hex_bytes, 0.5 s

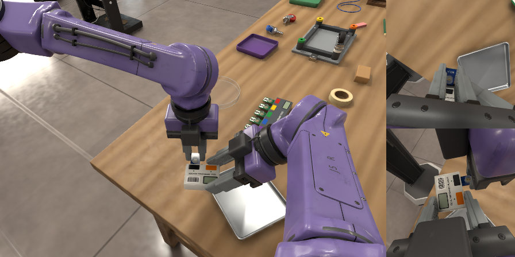R 16 438 270, -71 71 6, 9 1 100, 49. L -21 439 326, 0 100 -1, 100 0 -9, 19. Camera 554, -5 74 67, 100 6 0

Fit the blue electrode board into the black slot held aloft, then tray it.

80B7FF7FE80881580294F8B48147EC7F887B848FF6
